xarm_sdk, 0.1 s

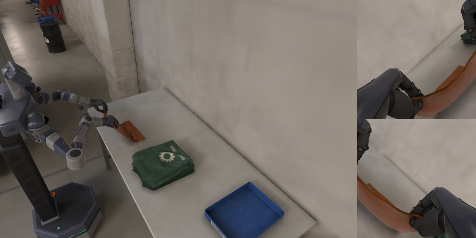R 510 -145 197, 40 10 -91, 88 23 41, 0, tips 16 39 124, 22 53 126, 4 49 126, -12 47 121, -28 49 109. L 508 66 197, 40 -9 -91, -89 21 -41, 0, tips 15 -38 123, 22 -49 125, 6 -49 126, -12 -47 121, -28 -49 110. Base. Camera 215 -1534 1231, 41 70 -59, 86 -51 -1
right.set_servo_cartesian([509.7, -144.9, 197.3, 155.9, 0.1, 104.3])
right.set_gripper_position(0)
right.move_thumb(16.1, 39.4, 124.0)
right.move_index(22.0, 52.8, 126.4)
right.move_middle(3.9, 49.5, 125.9)
right.move_ring(-12.4, 46.6, 121.2)
right.move_little(-27.9, 48.7, 109.2)
left.set_servo_cartesian([508.0, 66.0, 196.7, -155.9, 0.1, -103.6])
left.set_gripper_position(0)
left.move_thumb(15.2, -37.6, 122.6)
left.move_index(22.0, -49.1, 125.3)
left.move_middle(5.5, -48.5, 126.1)
left.move_ring(-12.5, -47.0, 121.2)
left.move_little(-28.0, -48.9, 109.7)
base.move(0.0, 0.0, 0.0)

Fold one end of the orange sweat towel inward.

right.set_servo_cartesian([519.0, -145.1, 209.9, 155.9, 0.1, 104.3])
right.move_thumb(16.8, 54.6, 118.7)
right.move_index(20.0, 40.2, 121.2)
right.move_middle(4.5, 43.3, 122.8)
right.move_ring(-12.4, 47.1, 121.5)
right.move_little(-27.8, 49.4, 109.2)
left.set_servo_cartesian([517.3, 66.5, 210.3, -155.9, 0.1, -103.6])
left.move_thumb(19.1, -67.1, 108.4)
left.move_index(18.1, -28.1, 115.2)
left.move_middle(5.2, -37.6, 119.8)
left.move_ring(-12.5, -46.9, 121.1)
base.move(0.2, 0.0, 0.0)
